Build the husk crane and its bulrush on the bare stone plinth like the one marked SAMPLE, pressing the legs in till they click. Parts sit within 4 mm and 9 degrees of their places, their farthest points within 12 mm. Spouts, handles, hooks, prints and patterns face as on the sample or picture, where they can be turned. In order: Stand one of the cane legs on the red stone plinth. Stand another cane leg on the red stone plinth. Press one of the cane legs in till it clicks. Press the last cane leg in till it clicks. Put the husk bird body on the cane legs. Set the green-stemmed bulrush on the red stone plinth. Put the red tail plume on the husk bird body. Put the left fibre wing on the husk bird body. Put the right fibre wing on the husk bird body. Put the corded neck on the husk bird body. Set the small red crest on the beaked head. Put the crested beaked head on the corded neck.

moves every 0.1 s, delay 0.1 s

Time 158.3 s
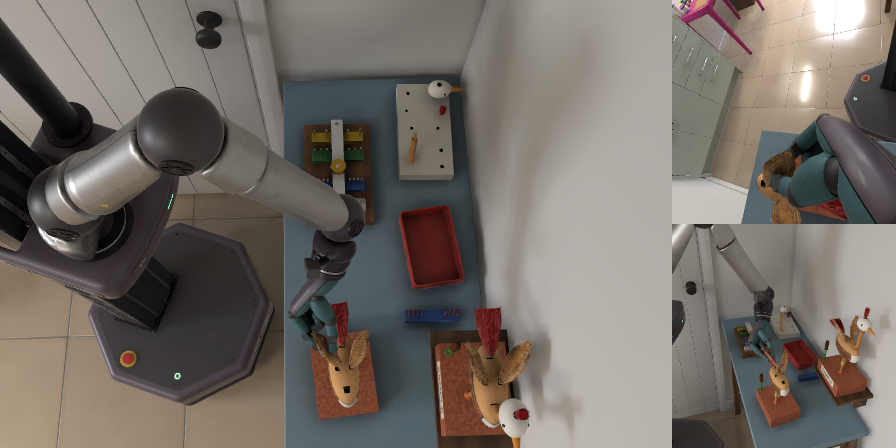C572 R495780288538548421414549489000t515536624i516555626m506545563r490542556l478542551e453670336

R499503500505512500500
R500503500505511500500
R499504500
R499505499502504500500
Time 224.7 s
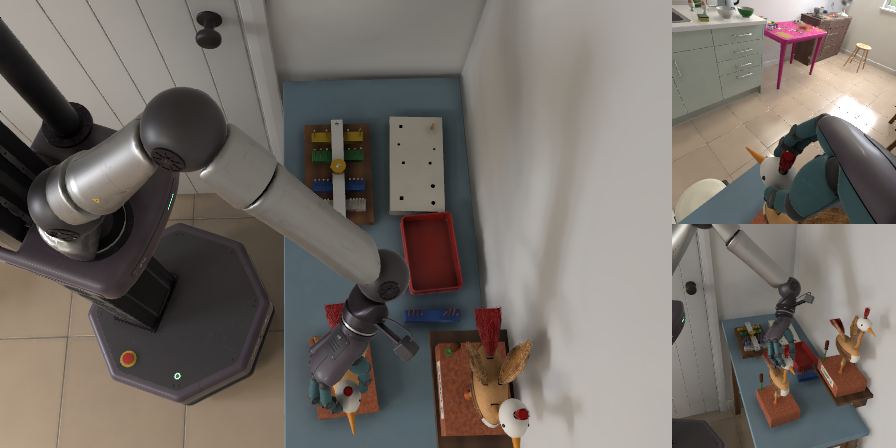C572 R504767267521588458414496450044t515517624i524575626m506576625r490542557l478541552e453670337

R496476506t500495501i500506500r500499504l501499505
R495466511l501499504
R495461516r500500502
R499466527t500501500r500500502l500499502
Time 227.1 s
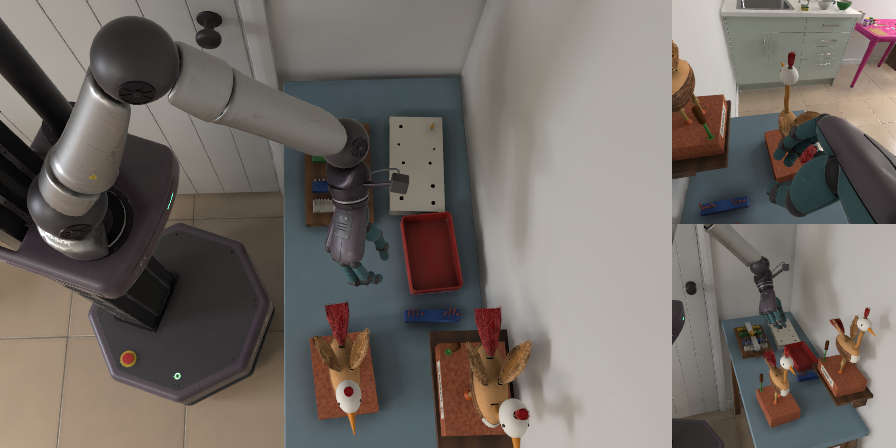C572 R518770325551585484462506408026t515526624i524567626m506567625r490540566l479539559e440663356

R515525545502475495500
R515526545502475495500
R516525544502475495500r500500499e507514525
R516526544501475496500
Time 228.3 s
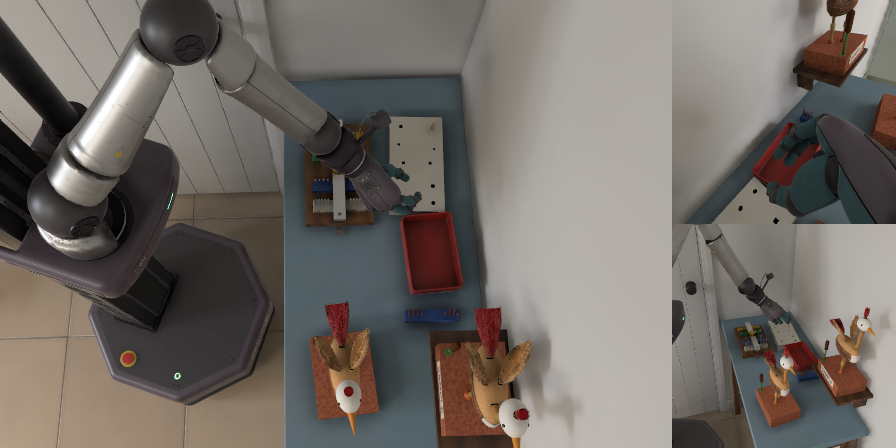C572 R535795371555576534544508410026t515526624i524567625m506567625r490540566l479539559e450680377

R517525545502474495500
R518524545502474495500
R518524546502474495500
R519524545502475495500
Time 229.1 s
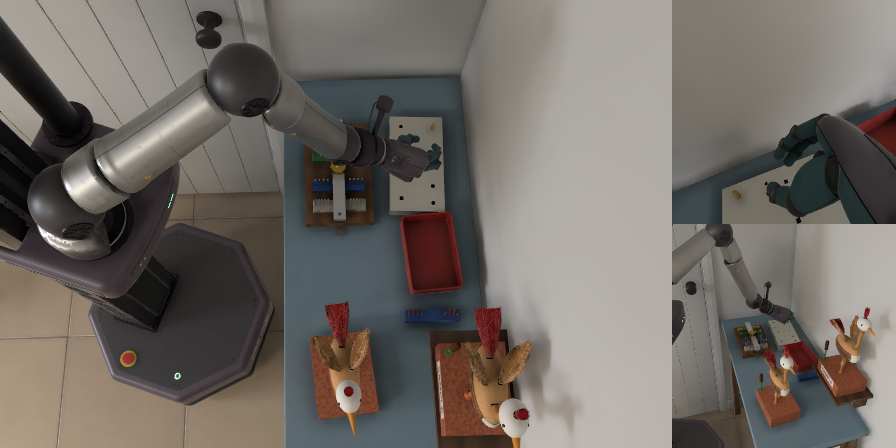C572 R546813401534570562585505448026t515526624i524567625m506567625r490540566l479539559e469700365

R517526538501478495500
R514526530501482496500e518543486
R509519518e512532491
Re506518496
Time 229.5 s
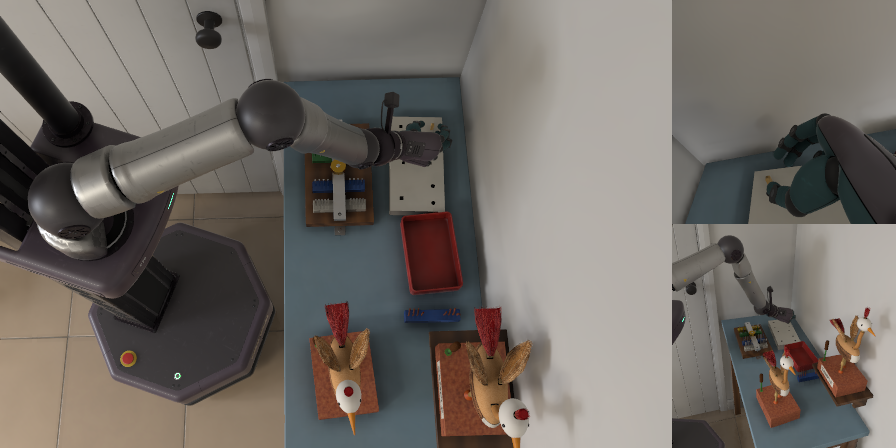C572 R550822414521569569595501469026t515526624i524567625m506567625r490540566l479539559e476713360

hold
hold
hold
hold
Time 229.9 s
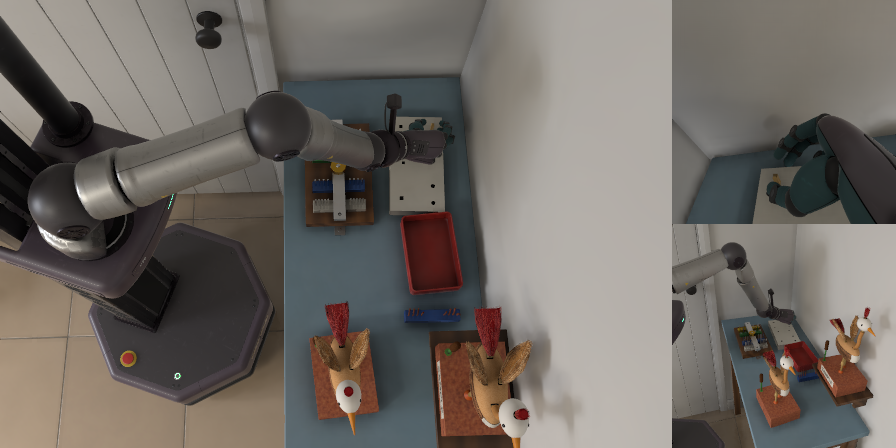C572 R551823415520568570596500472026t515526624i524567625m506567625r490540566l479539559e476714360

hold
R500506503
R501513506500499499500
R501517508
R501516507
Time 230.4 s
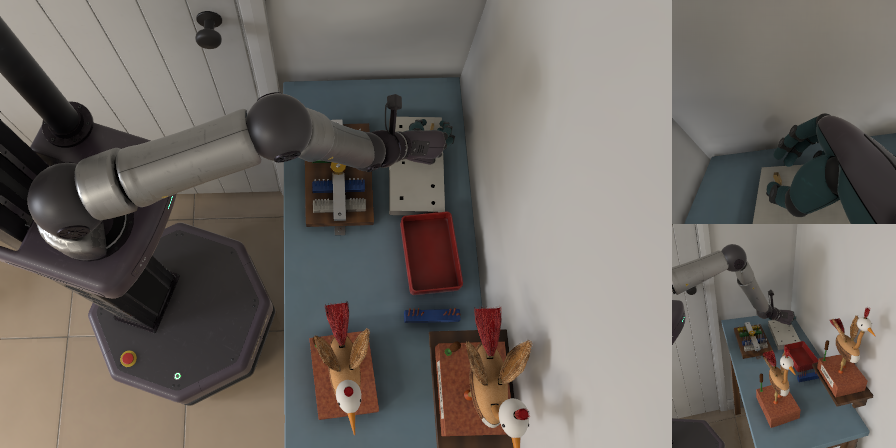C572 R552826417520568570596500472026t515526624i524567625m506567625r490540566l479539559e477718360

R500510504
hold
hold
hold
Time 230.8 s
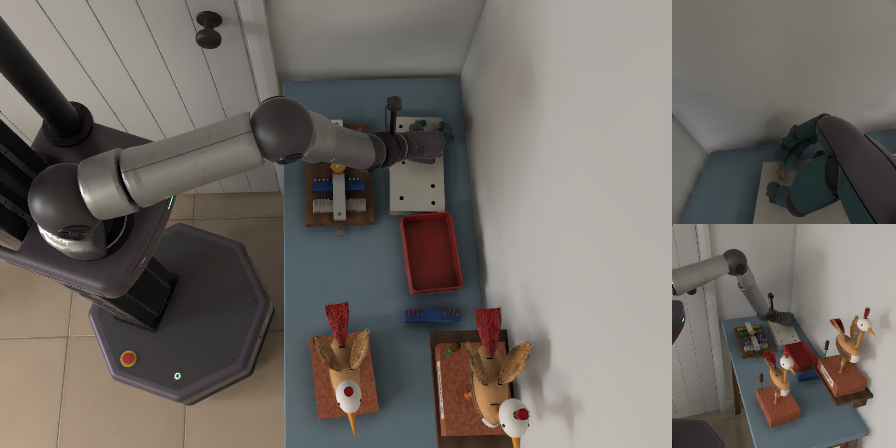C572 R552829418520568570596500473026t515526624i524567625m506567625r490540566l479539559e477721361

R499499500t500505500i500495500m500495500
R499500500
Rt500505500i500495500m500495500
R499500500t500504500i500494500m500495500
Rt500504500i500495500m500495500
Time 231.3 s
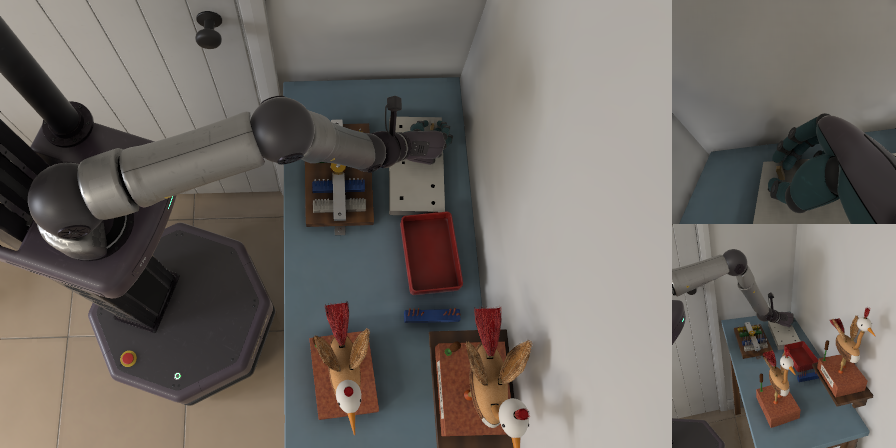C572 R552829418520568570596500473015t515532624i524561626m506561625r490540566l479539559e477721361

Rt500504500i500494500m500495500
Rt500505500i500494500m500495500
Rt500505500i500494500m500495500
Rt500505500i500494500m500500499
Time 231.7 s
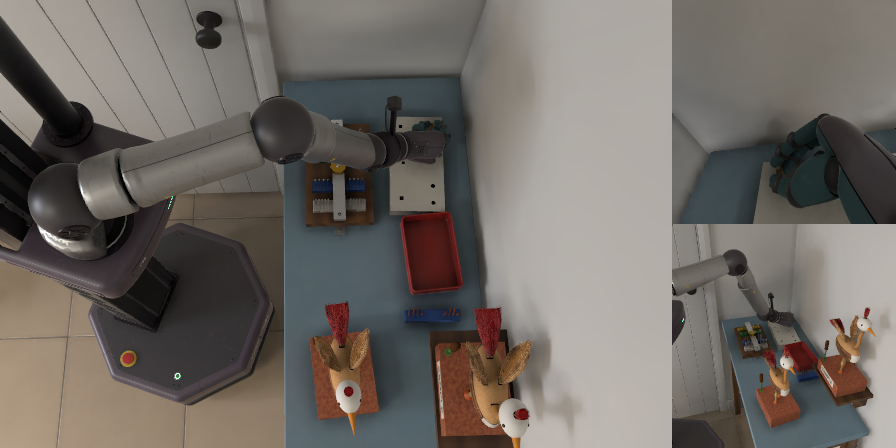C572 R552830418520568570596500473004t515536625i524554626m506556626r490540566l479539559e477721362

Rt500504498i499498498m500498498
Rt501511496i498496497m500495497r500501498l500500498
Rt501515494i498494496m499492497r500500497
Rt501511496i499495498m499494498r500500497l501500497
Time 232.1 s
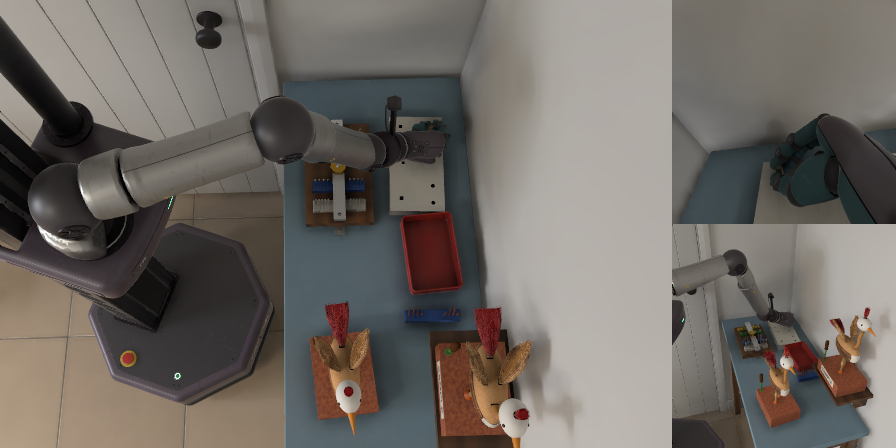C572 R552830418520568570596500473002t515538624i523553625m506556625r490540564l479539558e477721362

R499498500r500500497
R500498504r500500497l501500498
R501498510r500500497l500500498
R503498518
R504498525t502512496m500493497r500500497l500500498
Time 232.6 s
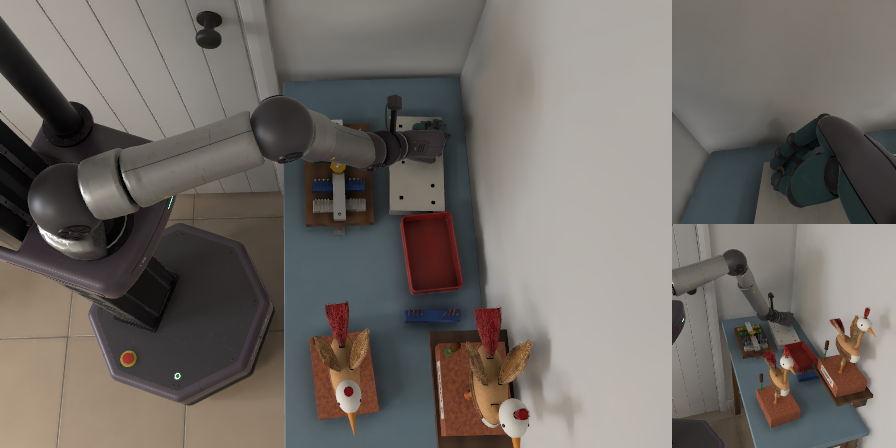C572 R553829420520568570596500473001t514538624i524552625m506556625r490540560l479539555e477722363

R505499530500500500500t503514495i499495498m500492496l500501498
R505499532t503516494i498494498m500491496r500501498l500501498
R505499532
R506498531r499501499l500501499
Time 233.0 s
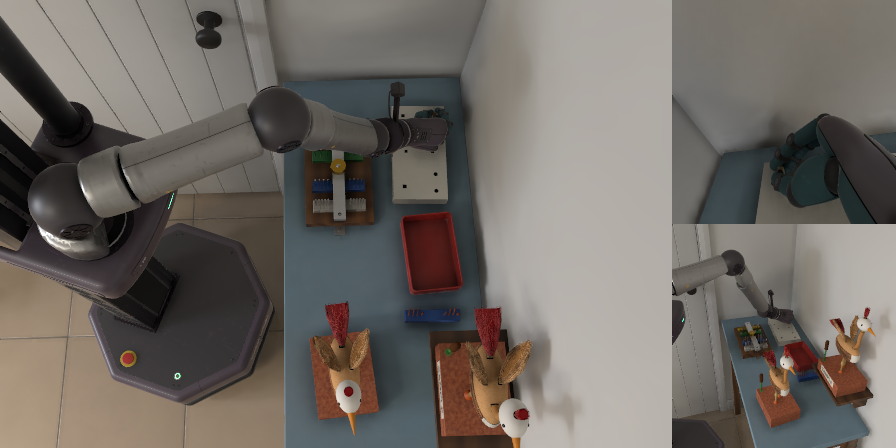C572 R554830428520568570596500473001t514538624i523552625m506556625r491540558l479540552e475725370

R505499527i499495498r499501499l500501499
R504499522
R502499514
Rm499490495r500501499l500501499
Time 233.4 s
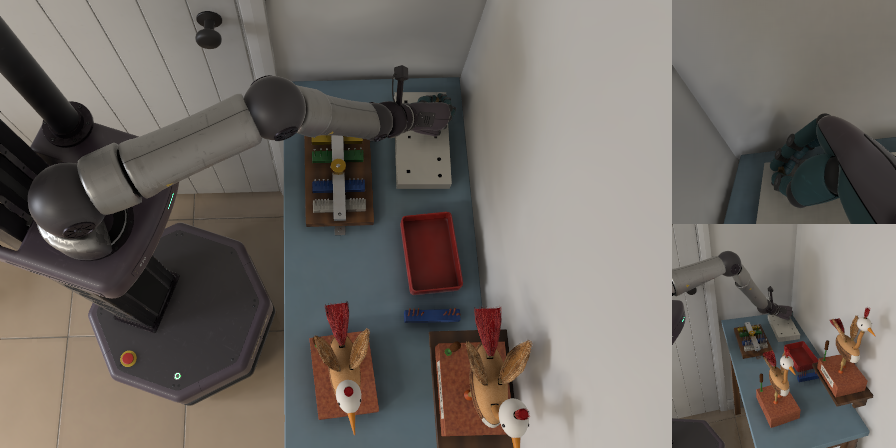C572 R556829437520568570596500473000t515541623i523550624m506555625r490541557l478541552e473728375

Rt501509497m500494497
Rt501506498m500497499r500501499
Rt501501500i500498499m500499500r500501499
Rr500501500
hold
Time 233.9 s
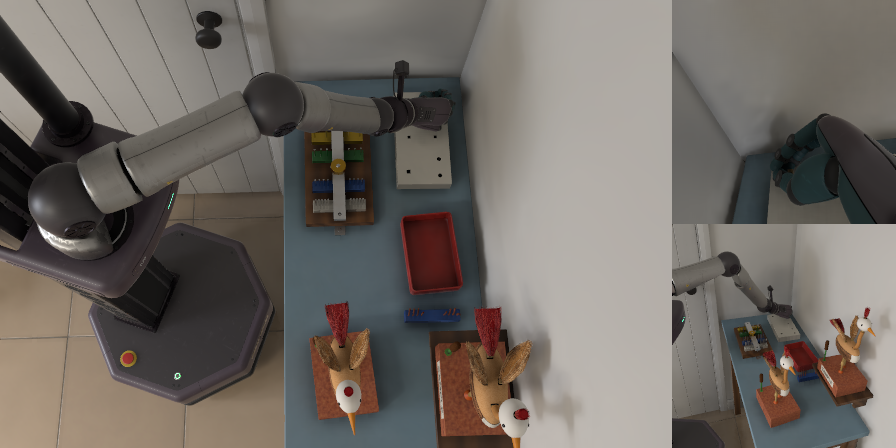C572 R557830438520568570596500473000t515542623i523551624m506552624r490543556l478542551e473728376

Rl501499501
R499498499
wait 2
R498498499t501500500i500501500m500502500r500499501l500500501
R498497499t500489502i501512502m501512502r500498503l500500503
R498496499t500477502i501523502m501523502r500498507l501497504
R499493499t500474501i501525501m500524501r500499504l500499505
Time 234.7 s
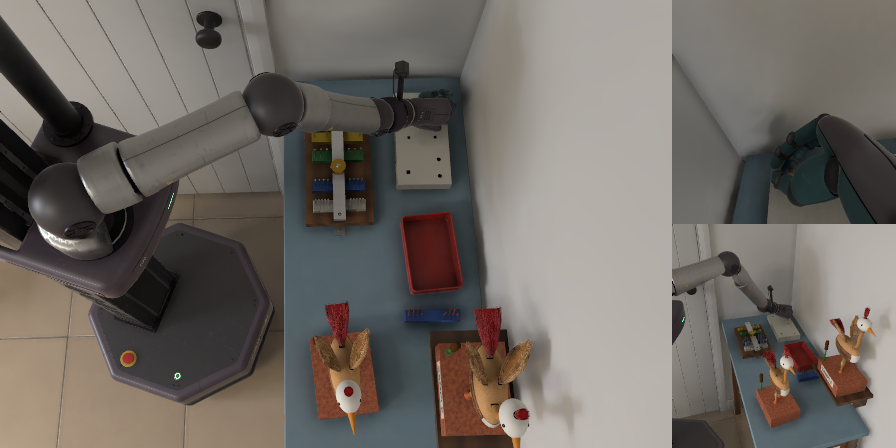C572 R556829438520568570596500473016t515532625i524562626m507563626r490541560l478540554e473728376

R498484499i499517499l500499502
R496473497r500500502l500500502
R487463492l500500502
R477459486r500500502e492451495
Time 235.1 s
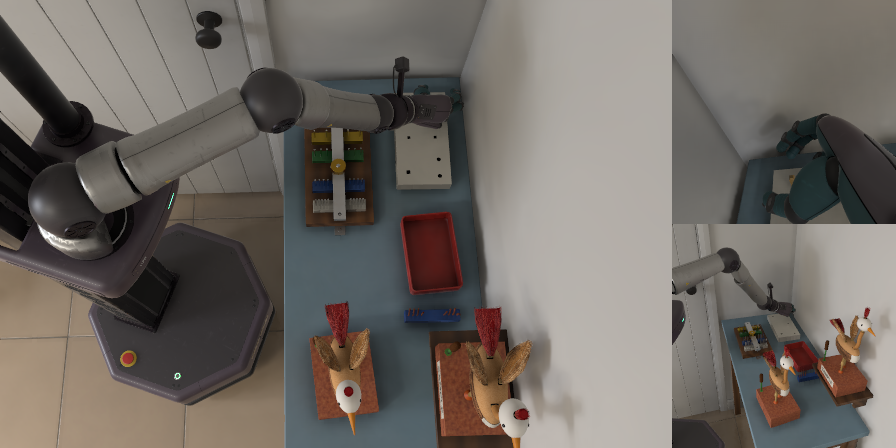C572 R555823437520568570596500472050t515514624i524579625m506579626r490541563l478539558e472721375

R465457479r500500502l500500502
R457457475r500500502l501500501
R453457472
R453459472
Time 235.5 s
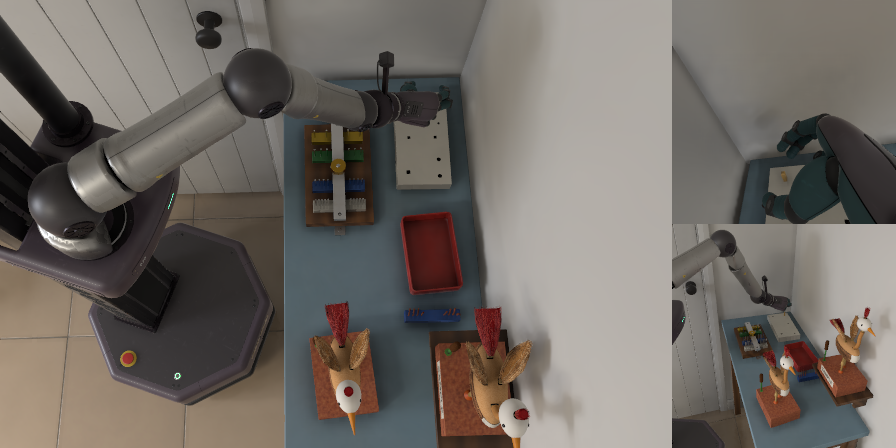C572 R544809430521568570596500472050t515514624i523579625m506579626r490541565l479539559e468702371

R465470479
R479483488
hold
hold
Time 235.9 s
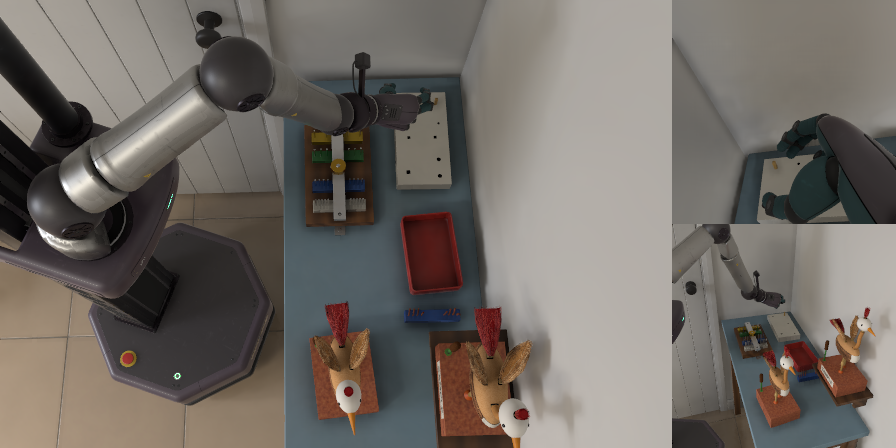C572 R535802425520568570596500472050t515514624i523579625m506579626r490541566l479539559e464692368

hold
hold
hold
hold
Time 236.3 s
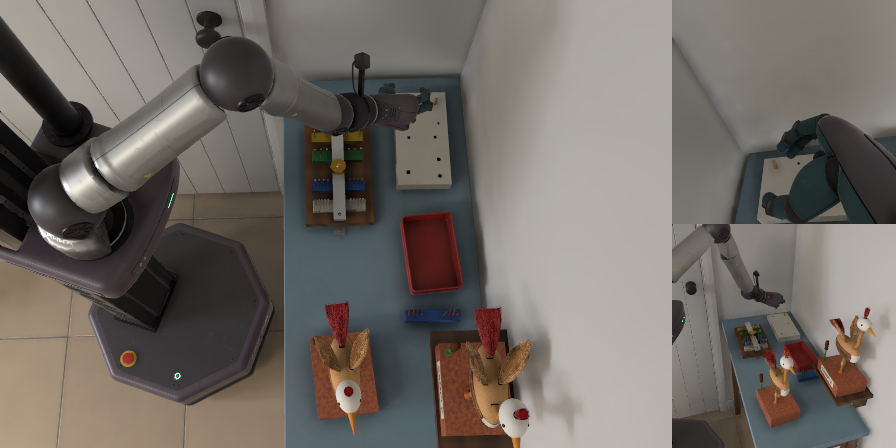C572 R535802425520568570596500473050t515514624i523579625m506579626r490541566l479539559e464692368

hold
hold
hold
hold
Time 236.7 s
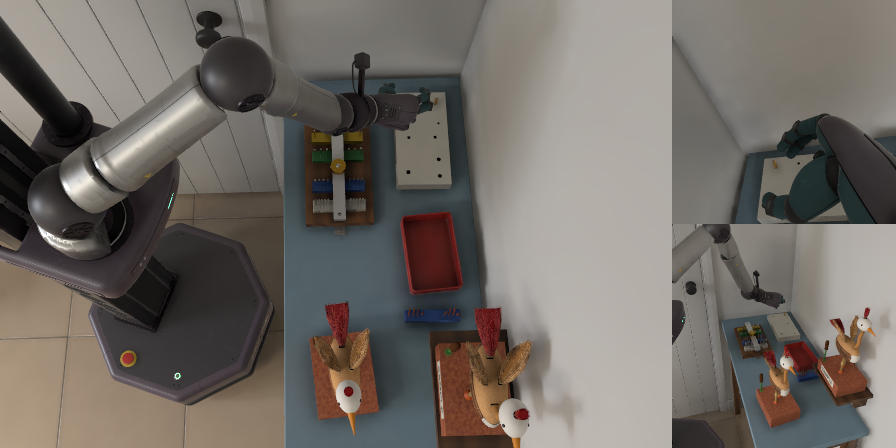C572 R535802425520568570596500473050t515514624i523579625m506579626r490541566l479539559e464692368

hold
hold
hold
hold
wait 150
done
